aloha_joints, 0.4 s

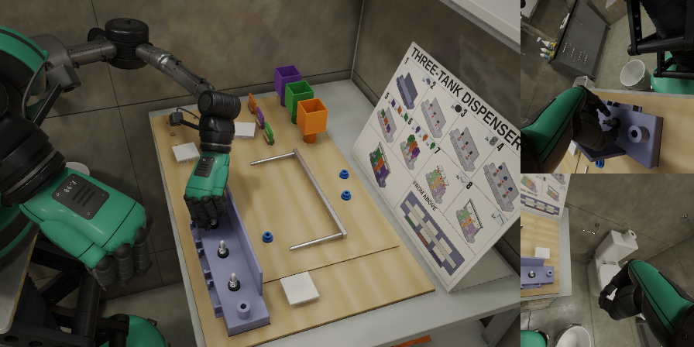R joints 132 74 -72 141 99 -115 88, 312 -237 321, 0 1 -100, 90 -44 -1, 0, tips 16 37 123, 17 49 125, 7 44 68, -10 41 61, -22 40 55. L joints 81 51 -80 112 110 -65 -76, 403 56 60, 19 -13 -97, 57 82 0, 14, tips 15 -27 124, 15 -67 126, 6 -43 68, -10 -41 61, -21 -39 55. Torso joints 231. Base. Camera 413 -546 729, 10 73 -68, 99 -14 0
[1.421, 0.890, -1.403, 1.959, 1.913, -1.139, -1.318, 0.14, 0.015, -0.027, 0.124, 0.015, -0.067, 0.126, 0.006, -0.043, 0.068, -0.010, -0.041, 0.061, -0.021, -0.039, 0.055, 2.312, 1.292, -1.257, 2.463, 1.724, -2.010, 1.538, 0.00, 0.016, 0.037, 0.123, 0.017, 0.049, 0.125, 0.007, 0.044, 0.068, -0.010, 0.041, 0.061, -0.022, 0.040, 0.055, 0.231, 0.000, 0.000, 0.000]

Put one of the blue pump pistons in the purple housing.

[1.433, 0.890, -1.392, 1.964, 1.923, -1.153, -1.307, 0.14, 0.015, -0.026, 0.124, 0.015, -0.067, 0.126, 0.006, -0.043, 0.072, -0.009, -0.041, 0.064, -0.021, -0.038, 0.057, 2.312, 1.292, -1.257, 2.463, 1.724, -2.010, 1.537, 0.00, 0.016, 0.039, 0.122, 0.017, 0.050, 0.125, 0.007, 0.044, 0.069, -0.010, 0.041, 0.061, -0.021, 0.040, 0.055, 0.231, 0.000, 0.000, 0.000]
